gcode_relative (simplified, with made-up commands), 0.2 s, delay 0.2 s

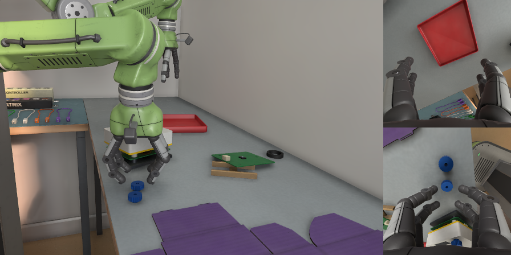R 410 -40 30, -6 19 -98, -95 -31 0, 39, tips 19 -25 146, 18 30 146, -18 24 146, -18 -24 147. L 298 445 170, 0 0 -100, 0 -100 0, 126, tips 18 74 147, 18 -74 147, -18 -74 147, -18 74 147. Base. Camera 632 -545 270, -22 94 -26, 97 24 4

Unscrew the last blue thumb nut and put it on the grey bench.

T1 G91 G1 X0.0 Y7.9 Z33.4 A0.0 B-0.2 C-14.4 S31.8
T1 M100 (thumb) 0.0 0.9 0.0
T1 M100 (middle) 0.0 -2.8 0.0
T1 M100 (ring) 0.0 2.8 0.1
